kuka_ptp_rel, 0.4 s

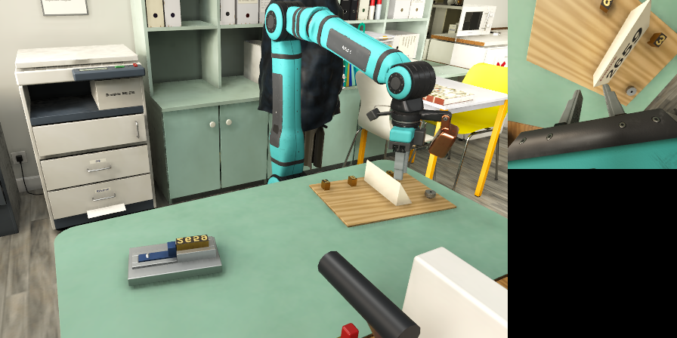R joints 11 -12 115 2 73 -33, 536 -84 926, 7 1 -100, -37 93 -1, 38. Camera 1015 -931 1353, -71 56 -43, 62 79 1

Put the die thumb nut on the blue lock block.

PTP_REL {A1 -10.31, A2 2.84, A3 -2.13, A4 -1.59, A5 2.16, A6 -8.85}
